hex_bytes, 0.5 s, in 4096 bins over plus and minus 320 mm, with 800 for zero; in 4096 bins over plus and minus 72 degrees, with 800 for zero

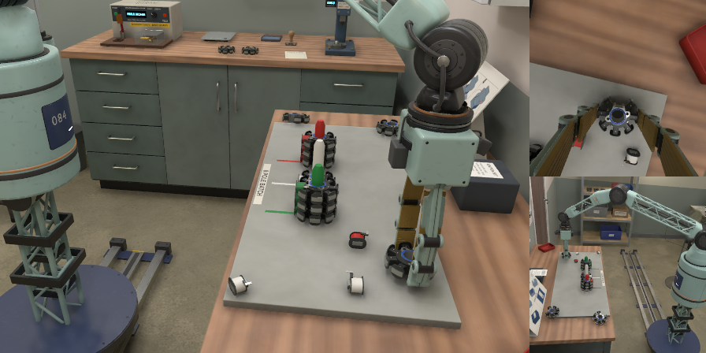R 256 480 634, 0 100 -1, -3 -1 -100, 86. Base. Camera 1384, 1 46 89, 100 -1 0

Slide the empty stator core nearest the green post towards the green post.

8007ED82680080080090F800800800
